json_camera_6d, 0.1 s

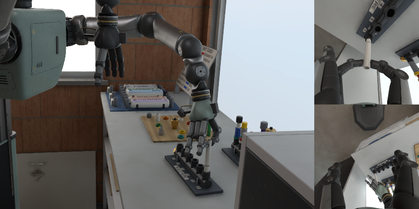R -149 -84 1074, -4 96 27, 20 -25 95, 126, tips 0 -75 145, 23 74 147, 0 74 147, -23 74 147. L 163 131 1127, 17 99 -1, 68 -11 72, 9, tips 0 14 128, 23 -85 142, 0 -12 130, -23 -85 142. Base. Camera 573, 4 -96 -27
{"right": {"position": [-0.149, -0.084, 1.074], "rotation": [-0.979, -0.096, 0.182, 0.201, -0.252, 0.947], "gripper": 0.126, "thumb": [0.000, -0.075, 0.145], "index": [0.023, 0.074, 0.147], "middle": [0.000, 0.074, 0.147], "ring": [-0.023, 0.074, 0.147]}, "left": {"position": [0.163, 0.131, 1.127], "rotation": [-0.712, 0.128, 0.690, 0.681, -0.112, 0.723], "gripper": 0.009, "thumb": [0.000, 0.014, 0.128], "index": [0.023, -0.085, 0.142], "middle": [0.000, -0.012, 0.130], "ring": [-0.023, -0.085, 0.142]}, "base": [0.000, 0.000, 0.000]}

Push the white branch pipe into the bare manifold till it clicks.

{"right": {"position": [-0.149, -0.084, 1.074], "rotation": [-0.979, -0.096, 0.182, 0.201, -0.251, 0.947], "gripper": 0.126, "thumb": [0.000, -0.075, 0.145], "index": [0.023, 0.074, 0.147], "middle": [0.000, 0.074, 0.147], "ring": [-0.023, 0.074, 0.147]}, "left": {"position": [0.162, 0.138, 1.128], "rotation": [-0.711, 0.128, 0.691, 0.682, -0.112, 0.723], "gripper": 0.000, "thumb": [0.000, -0.005, 0.115], "index": [0.023, -0.089, 0.140], "middle": [0.000, 0.018, 0.106], "ring": [-0.023, -0.089, 0.140]}, "base": [0.000, 0.000, 0.000]}
